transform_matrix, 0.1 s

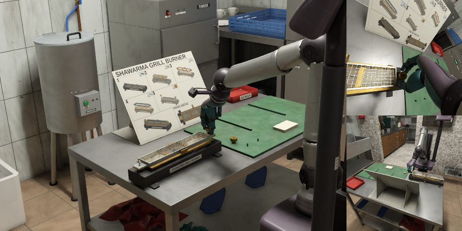R 536 3 91, -1 1 -100, 93 -36 -2, 31, tips 15 24 125, 24 70 125, 6 70 125, -10 40 66, -21 39 60. Base. Camera -659 1035 751, 75 -55 -36, -60 -80 -5
matrix: 0.358 0.934 -0.013 0.536 0.934 -0.357 0.014 0.003 0.008 -0.017 -1.000 0.091; gripper: 0.031; thumb: 0.015 0.024 0.125; index: 0.024 0.070 0.125; middle: 0.006 0.070 0.125; ring: -0.010 0.040 0.066; little: -0.021 0.039 0.060
base: 0.000 0.000 0.000

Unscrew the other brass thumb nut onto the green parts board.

matrix: 0.782 0.623 0.001 0.538 0.623 -0.782 0.001 0.002 0.001 -0.001 -1.000 0.092; index: 0.024 0.070 0.126; middle: 0.006 0.069 0.125
